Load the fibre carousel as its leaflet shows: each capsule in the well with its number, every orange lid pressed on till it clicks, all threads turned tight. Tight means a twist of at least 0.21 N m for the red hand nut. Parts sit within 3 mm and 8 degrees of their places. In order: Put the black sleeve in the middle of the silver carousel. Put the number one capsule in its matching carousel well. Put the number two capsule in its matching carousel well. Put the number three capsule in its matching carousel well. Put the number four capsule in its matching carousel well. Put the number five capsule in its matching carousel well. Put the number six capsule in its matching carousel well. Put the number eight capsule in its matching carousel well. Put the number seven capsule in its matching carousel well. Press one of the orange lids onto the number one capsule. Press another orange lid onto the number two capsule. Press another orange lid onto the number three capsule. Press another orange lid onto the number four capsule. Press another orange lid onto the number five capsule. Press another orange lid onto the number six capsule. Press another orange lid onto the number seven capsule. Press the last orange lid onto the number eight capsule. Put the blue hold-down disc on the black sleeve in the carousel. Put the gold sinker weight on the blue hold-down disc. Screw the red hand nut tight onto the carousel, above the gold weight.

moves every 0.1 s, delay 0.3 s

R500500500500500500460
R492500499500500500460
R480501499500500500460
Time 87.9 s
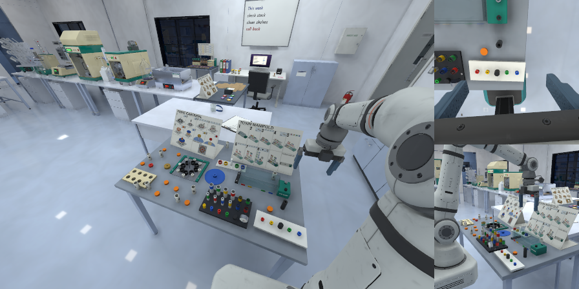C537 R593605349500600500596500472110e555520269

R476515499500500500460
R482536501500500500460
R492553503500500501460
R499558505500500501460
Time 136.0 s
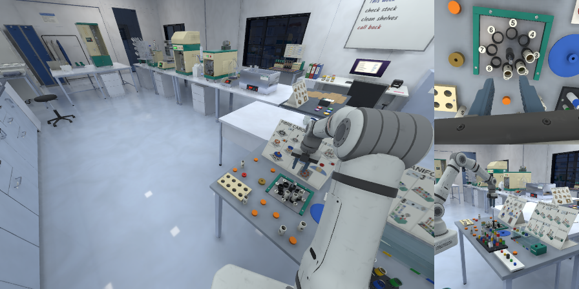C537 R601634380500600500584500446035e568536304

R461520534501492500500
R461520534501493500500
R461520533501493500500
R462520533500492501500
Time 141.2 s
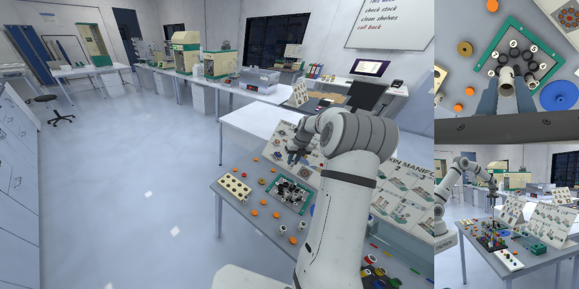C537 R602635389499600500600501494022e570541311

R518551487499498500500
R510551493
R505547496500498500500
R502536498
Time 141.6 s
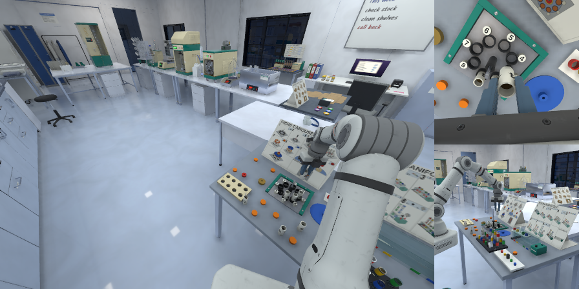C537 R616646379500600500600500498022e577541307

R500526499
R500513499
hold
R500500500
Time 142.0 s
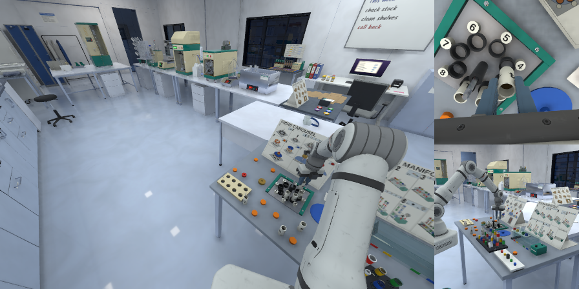C537 R618662377499600500600501500022e582548313

hold
hold
R500504500
R501509499
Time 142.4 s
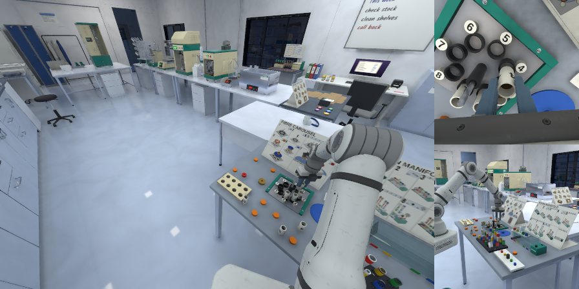C537 R618666377500600500600500500022e583550314

R501514500
R500514500
R500512500
R500510499
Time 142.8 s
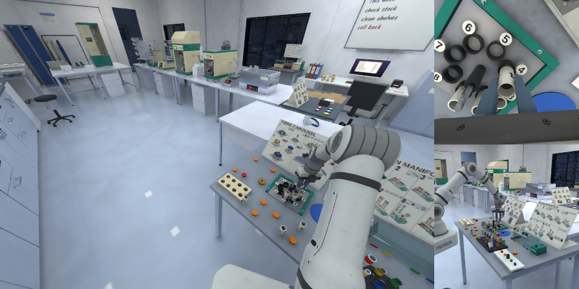C537 R618668377500600500600500500022e583551315

hold
hold
R500500500
hold
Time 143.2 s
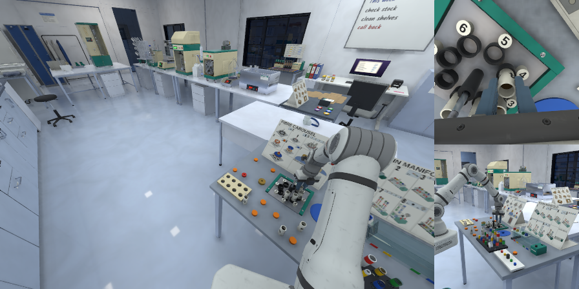C537 R618673377500600500600500500022e584553317

R500500500500500500510
hold
hold
hold
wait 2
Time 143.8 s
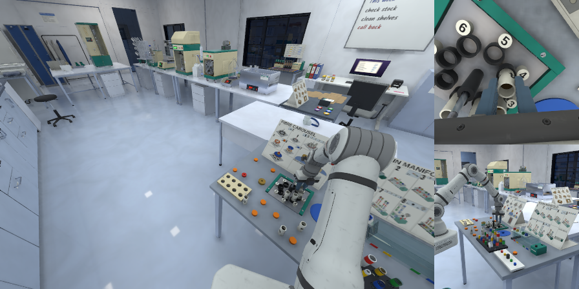C537 R618673377500600500600500500027e584553317

R500486500
R500471500500499499500
R499456500500496499500
R497449500500492500500
R495445500500490501500
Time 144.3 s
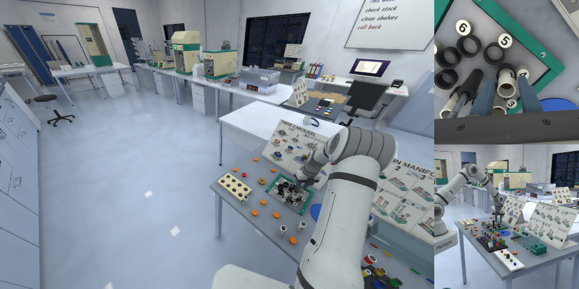C537 R618672377499600500600501500032e584553316

R490446498500490500500
R482450496500490500500
R472456495500490500500
R461473493500490500500
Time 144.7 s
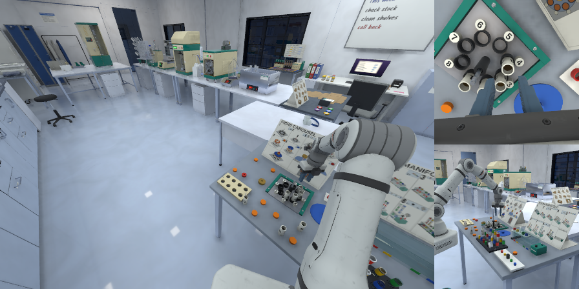C537 R617655377500600500600500507032e579544309

R453492491499490500500
R449509490499490501500
R450518491500491501500
R450522490500491500500
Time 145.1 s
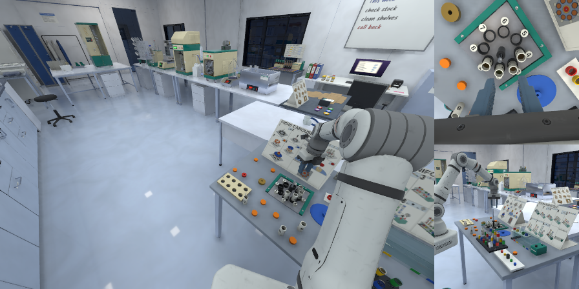C537 R606635375501600501597499523032e570534301

R450522490500490500500
R450522491500490500500
R450522491500490501500
R450522490500490501500
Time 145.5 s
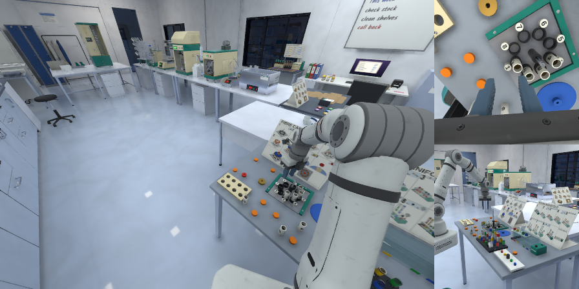C537 R586641371500600500593500536032e562531298

R450522490500490501500
R451523490500490500500
R452524491500491500500
R457524492500491501500
